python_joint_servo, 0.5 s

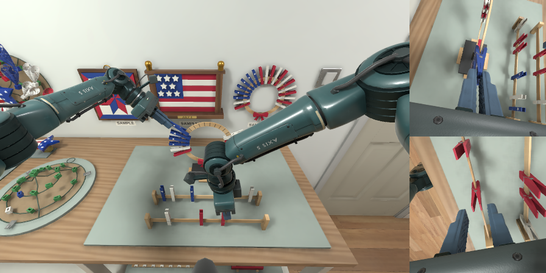R joints 109 10 -128 106 -79 62 -4, 384 -63 969, 0 -17 -99, 100 -1 0, 28. L joints 89 27 -87 46 -51 78 -76, 624 129 1114, -1 -69 -72, -100 1 0, 6. Torso joints 491. Base. Camera 117 0 1434, 80 0 -60, 0 -100 0
right.servo_j([1.902, 0.170, -2.242, 1.842, -1.375, 1.082, -0.070])
right.gripper.move(0.028)
left.servo_j([1.547, 0.469, -1.517, 0.801, -0.882, 1.365, -1.322])
left.gripper.move(0.006)
torso.move(0.491)
base.move(0.000, 0.000, 0.000)

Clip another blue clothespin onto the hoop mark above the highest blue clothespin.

right.servo_j([1.883, 0.164, -2.254, 1.832, -1.393, 1.068, -0.065])
left.servo_j([1.530, 0.450, -1.519, 0.814, -0.890, 1.330, -1.309])
left.gripper.move(0.000)
